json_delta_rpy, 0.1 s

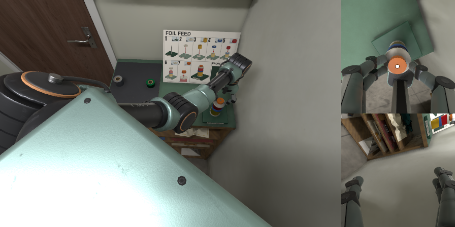R 165 -185 27, 77 36 -52, 57 -2 82, 126, tips 0 -75 146, 12 74 147, -12 74 147. L 607 125 147, 0 0 -100, 8 -100 0, 39, tips 0 29 146, 12 -28 147, -12 -27 147. Base. Head 39 61. Camera 102 40 822, 37 30 -88, 63 -78 0

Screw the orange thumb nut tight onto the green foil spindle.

{"left": {"position": {"x": 0.5, "y": 0.4, "z": -0.2}, "rotation": {"roll": -0.2, "pitch": -0.1, "yaw": 12.2}}}
